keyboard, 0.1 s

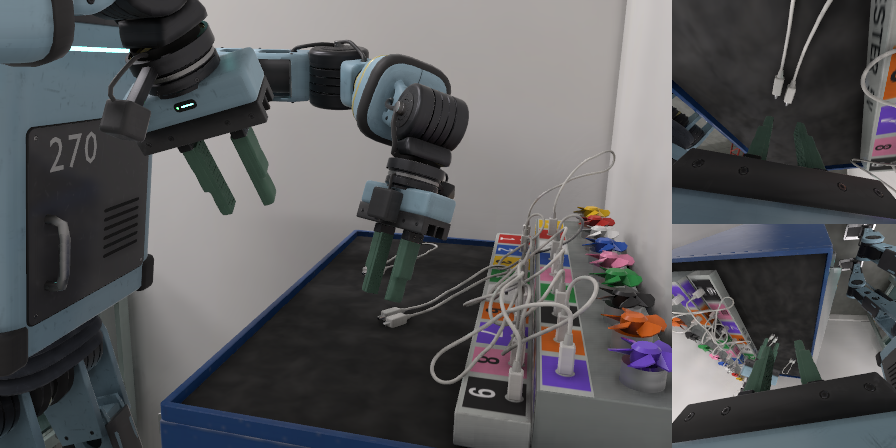R -82 112 569, 32 87 38, -95 27 18, 30. L 58 255 724, -26 94 -22, 62 -1 -78, 30. Base. Camera 310, 0 24 97, 100 0 0

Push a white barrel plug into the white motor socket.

L> a1 f7 s1 x8
